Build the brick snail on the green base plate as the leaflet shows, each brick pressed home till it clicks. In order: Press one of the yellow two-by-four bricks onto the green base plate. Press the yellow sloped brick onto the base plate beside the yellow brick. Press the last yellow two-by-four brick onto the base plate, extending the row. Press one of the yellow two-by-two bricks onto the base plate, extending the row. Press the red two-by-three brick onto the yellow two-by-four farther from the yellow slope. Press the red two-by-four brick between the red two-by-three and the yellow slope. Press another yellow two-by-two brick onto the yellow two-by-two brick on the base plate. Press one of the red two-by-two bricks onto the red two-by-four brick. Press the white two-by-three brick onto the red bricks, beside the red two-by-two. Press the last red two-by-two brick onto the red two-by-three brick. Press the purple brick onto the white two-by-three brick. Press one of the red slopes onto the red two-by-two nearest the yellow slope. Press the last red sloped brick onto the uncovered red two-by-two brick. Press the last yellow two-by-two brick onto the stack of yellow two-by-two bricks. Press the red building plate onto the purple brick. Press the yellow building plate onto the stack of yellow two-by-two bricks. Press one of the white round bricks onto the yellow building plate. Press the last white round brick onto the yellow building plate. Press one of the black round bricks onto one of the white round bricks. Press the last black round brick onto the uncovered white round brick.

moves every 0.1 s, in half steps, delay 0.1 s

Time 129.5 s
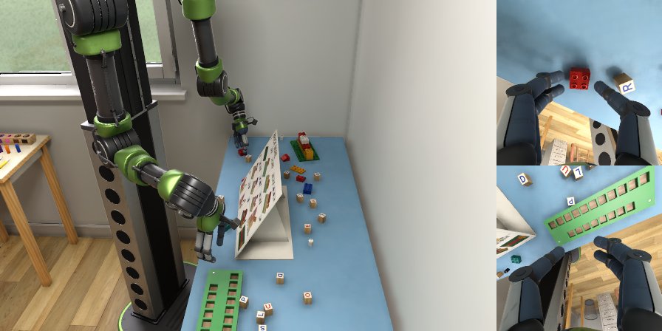C532 R474687443500600500460500408043t500469645i512530647m488530647e407633489 L484732659500600500540500409044t500531645i512470646m488470646e462631602

L498518499t500496500i500504500m500504500
L498512499i500505500m500505500
L498508499t500495500
Lt500496500i500505500m500505500
Lt500496500i500505500m500505500
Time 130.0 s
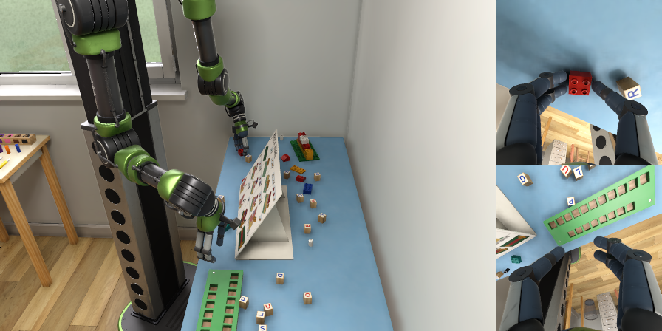C532 R474687443500600500460500408043t500469645i512530647m488530647e407633489 L484735659500600500540500409035t500527645i512474646m488475646e463631605

Lt500496500
Lt500496500i500505500m500504500
Lt500501500i500501500m500499500
Lt500488496i500509497m500509497
Lt500476489i500518493m500519493
Lt500467483i500526489m500526489
